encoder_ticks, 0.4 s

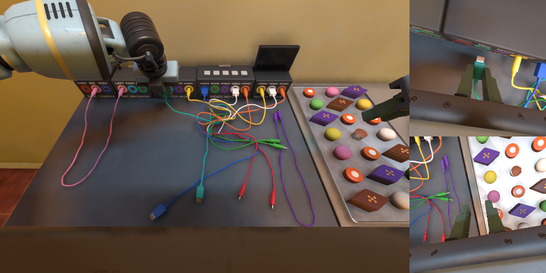R joints 151 80 -102 133 92 -89 53, 416 -346 183, 34 1 -94, 1 -100 0, 27. L joints 129 27 -105 91 -100 72 -112, 614 127 71, 35 1 -94, 2 -100 0, 17. Torso joints 387. Base. Head 0 55. Camera 194 0 428, 57 0 -82, 0 -100 0
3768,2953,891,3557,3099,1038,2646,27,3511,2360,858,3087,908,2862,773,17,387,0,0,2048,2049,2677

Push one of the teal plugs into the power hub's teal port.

3767,2953,891,3557,3099,1039,2646,27,3491,2354,854,3062,895,2838,744,0,387,0,0,2048,2049,2676
